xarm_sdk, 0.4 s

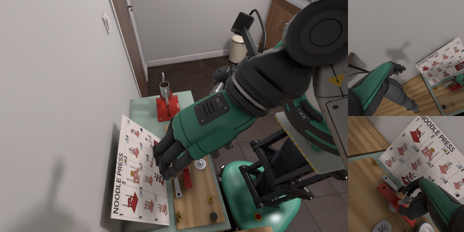R 507 -45 93, 1 0 -100, 98 22 1, 34, tips 15 22 125, 24 71 126, 6 72 125, -10 40 66, -21 39 60. L 512 155 562, 0 0 -100, -100 0 0, 96, tips 15 12 123, 21 -106 124, 4 -106 125, -13 -107 122, -28 -104 102. Base. Camera 553 306 837, -4 -66 -75, -98 17 -9
right.set_servo_cartesian([507.4, -44.7, 93.2, 179.6, 0.2, 102.7])
right.set_gripper_position(303)
right.move_thumb(15.0, 22.1, 124.7)
right.move_index(23.9, 71.0, 125.7)
right.move_middle(5.8, 71.7, 124.9)
right.move_ring(-10.2, 40.1, 65.9)
right.move_little(-21.4, 38.8, 59.5)
left.set_servo_cartesian([511.9, 155.0, 561.7, -180.0, 0.2, -90.0])
left.set_gripper_position(850)
left.move_thumb(15.1, 12.0, 123.1)
left.move_index(21.1, -105.7, 124.2)
left.move_middle(4.0, -106.2, 125.3)
left.move_ring(-12.5, -106.9, 121.5)
left.move_little(-28.1, -104.4, 102.2)
base.move(0.0, 0.0, 0.0)

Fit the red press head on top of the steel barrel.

right.set_servo_cartesian([507.7, -44.7, 86.8, 179.6, 0.3, 102.6])
right.set_gripper_position(302)
right.move_thumb(14.9, 22.3, 124.6)
right.move_index(23.9, 71.5, 125.7)
right.move_middle(5.9, 71.8, 124.8)
right.move_ring(-10.2, 40.0, 65.9)
right.move_little(-20.6, 38.9, 59.5)
left.set_servo_cartesian([511.6, 154.8, 561.9, -180.0, 0.2, -90.0])
base.move(0.1, 0.2, 0.0)
